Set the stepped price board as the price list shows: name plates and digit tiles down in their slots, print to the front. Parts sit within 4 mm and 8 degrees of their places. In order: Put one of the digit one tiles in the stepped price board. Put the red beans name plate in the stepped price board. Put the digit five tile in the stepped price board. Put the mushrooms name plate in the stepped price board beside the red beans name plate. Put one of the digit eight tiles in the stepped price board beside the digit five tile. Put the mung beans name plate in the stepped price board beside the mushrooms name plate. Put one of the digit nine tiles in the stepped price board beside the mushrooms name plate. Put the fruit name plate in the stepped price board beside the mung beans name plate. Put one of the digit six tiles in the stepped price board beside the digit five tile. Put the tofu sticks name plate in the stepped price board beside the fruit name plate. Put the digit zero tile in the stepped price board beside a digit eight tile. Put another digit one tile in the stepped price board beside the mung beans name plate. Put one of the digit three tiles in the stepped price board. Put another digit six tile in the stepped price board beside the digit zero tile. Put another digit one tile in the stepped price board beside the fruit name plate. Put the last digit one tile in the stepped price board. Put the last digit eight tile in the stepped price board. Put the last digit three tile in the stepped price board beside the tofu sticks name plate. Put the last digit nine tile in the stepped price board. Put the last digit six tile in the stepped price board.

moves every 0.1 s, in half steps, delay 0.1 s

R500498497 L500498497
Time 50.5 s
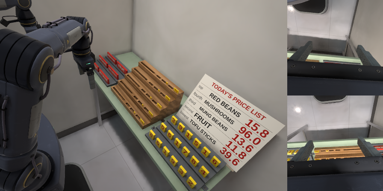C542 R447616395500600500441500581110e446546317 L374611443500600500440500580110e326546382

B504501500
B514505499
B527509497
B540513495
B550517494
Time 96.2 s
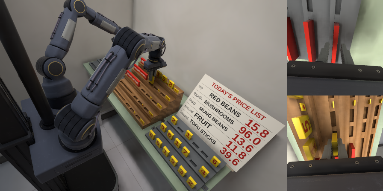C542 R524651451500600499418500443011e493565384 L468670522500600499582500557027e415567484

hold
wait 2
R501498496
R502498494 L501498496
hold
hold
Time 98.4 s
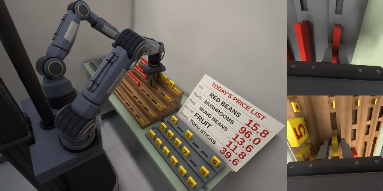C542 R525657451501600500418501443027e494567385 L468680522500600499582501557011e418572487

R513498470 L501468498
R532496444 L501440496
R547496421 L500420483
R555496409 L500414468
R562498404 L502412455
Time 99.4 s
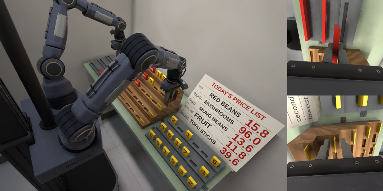C542 R551657411501600500418501443027e503561360 L471648502500600500582500557011e408554471

R562508404 L517510412
R562510404 L521526410
R561514401 L524542409
R561514401 L524550412
R559514405 L521552420
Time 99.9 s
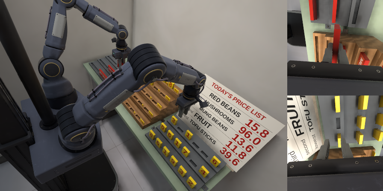C542 R567661385501600500418501443027e509564348 L477656479499600500582501557011e413553467

R556514405500500500500 L520552426
R557516403 L517548437
R556516405 L514538451
R557518403 L507522473
R556516405
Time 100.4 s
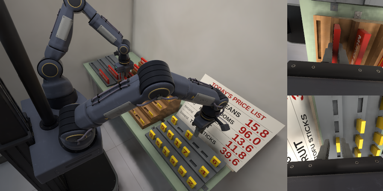C542 R583665360500600500418500443027e515572339 L481667464499600500582501557011e423556465

R557516403
R554514411 L497498501
R547512421
R537510440
R518504466
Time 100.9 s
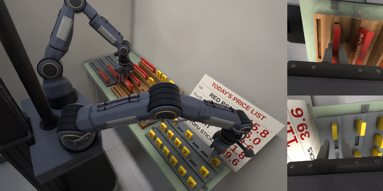C542 R596669338500600500418500443027e522584332 L481667464500600499582501557011e423556465

hold
R497496501
hold
R498498499
hold
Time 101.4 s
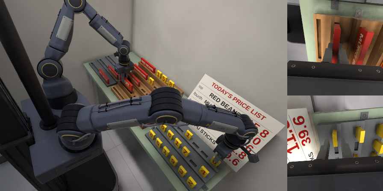C542 R597670337501600500418500443027e523585331 L481667464500600499582501557011e423556465

hold
L496500502
hold
hold
hold
R497526501 L497510501
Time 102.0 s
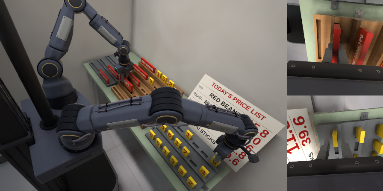C542 R597670337501600500418500443027e523585331 L481668465500600499582501557011e423556466

R496550502 L497520501
R496550502 L497530501
R497530501 L497532501
R497512501 L497520501
L497506501
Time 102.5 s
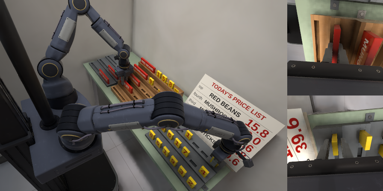C542 R597680337500600500418500443027e525589331 L481674465500600499582501557011e427559467

hold
R497498501500500500473 L498500499500500500516
hold
hold
R497496501
hold
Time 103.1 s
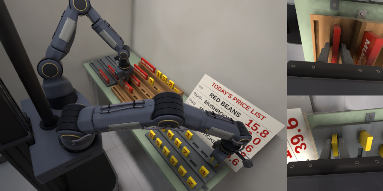C542 R597680337500600500418500443012e525589331 L481674465500600499582501557027e427559467

hold
R497492501 L495498504
R497468501 L486496517
R494442505 L474494533
R482432526 L464494548
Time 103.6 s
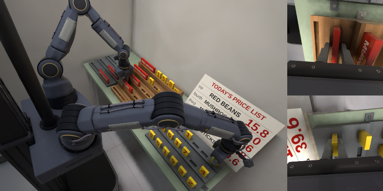C542 R597675337500600500418500443011e524586331 L480674467499600499582501557027e425558468

R465438551e473446525 L457492558
R453444572 L453492567
R443450582 L452492573
R438456589 L452494576
R437462590 L453496579
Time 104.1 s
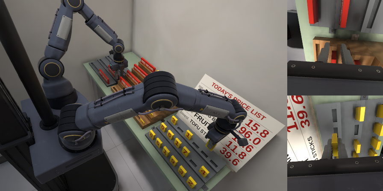C542 R587661353501600500418500443011e514571338 L468672483500600499582501557027e414558473

R439466592 L453498579
R439468592 L455500576
R439470592 L458500571
R439472592 L463500564
R438472593 L467500555
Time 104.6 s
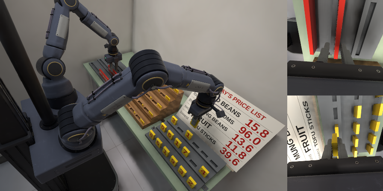C542 R571653378501600500418500443011e506562345 L457672504500600499582501557027e406560479

R436474592 L475502543
R437476590 L486500524
R437476595
R438480593 L498498499
R437482595
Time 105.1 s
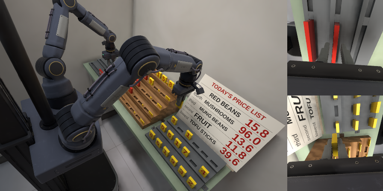C542 R555646403501600500418500443011e501558354 L453673511500600499582501557027e405561480

R437484595
R438488593
R439494592
R442500587
R451510578
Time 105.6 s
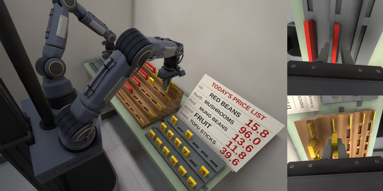C542 R539644428500600500418500443011e497559368 L453673511500600499582501557027e405561480

R460518562
R474528541
R488532521
R495524507
hold
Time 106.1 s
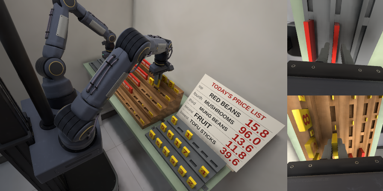C542 R531650440500600500418500443011e497563376 L453673511500600499582501557027e405561480

hold
hold
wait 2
L501498496
hold
hold
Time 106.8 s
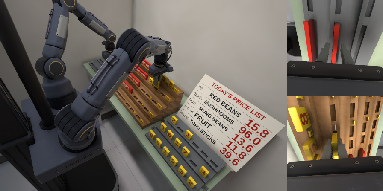C542 R531651440500600500418500443011e497563376 L453673511500600499582501557027e405561480

hold
R499510497 L499526497
R501520496 L499552497
R501532496 L499554497
R499532497 L499532497
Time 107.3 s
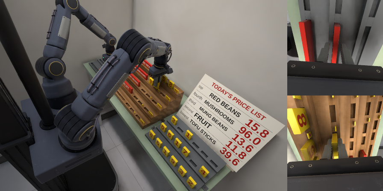C542 R532655440500600500418500443011e498564377 L453681511500600499582501557027e408564483

R499520497 L498512496
hold
R499500497
R499500497500500500516 L501498498501500498473
hold
L498498499
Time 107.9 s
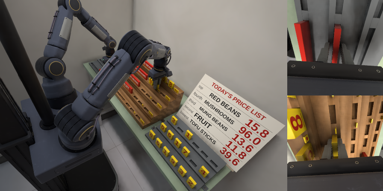C542 R532657440500600500418500443011e498565377 L453683511500600500582500557027e409565484

hold
hold
hold
R499494497 L499492497
R505476486 L499468497
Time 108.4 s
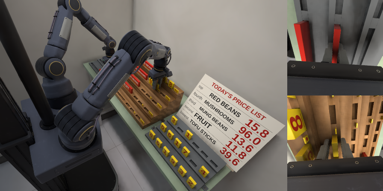C542 R532657440500600500418500443027e498565377 L453683511500600500582500557011e408565484

R512456472 L500444493
R524454451e494478467 L499434470
R534464433 L497440444
R530480414 L501452418
R519494399 L508464404
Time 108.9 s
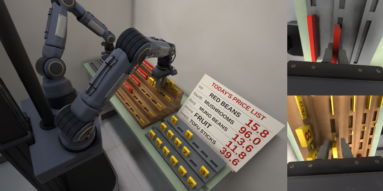C542 R537649429500600500418500443027e497559366 L453669503501600500582500557011e402556475

R509514392 L518482396
R506532390 L526496392
R506548397 L535510393
R506560404 L542518398
R507570410 L546528403
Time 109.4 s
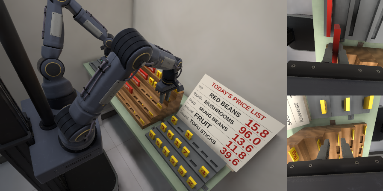C542 R540656402500600500418500443027e497555351 L460668476500600500582500557011e408552468

R507570420 L542532415
R506562431 L537532426e569512482
R503550446 L528528442
R501528471 L516516467
hold
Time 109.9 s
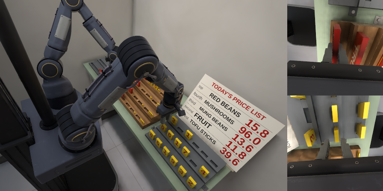C542 R542672384500600500418500443027e501558347 L469676457500600500582500557011e423555464

hold
hold
hold
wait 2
R499498502 L499500502
hold
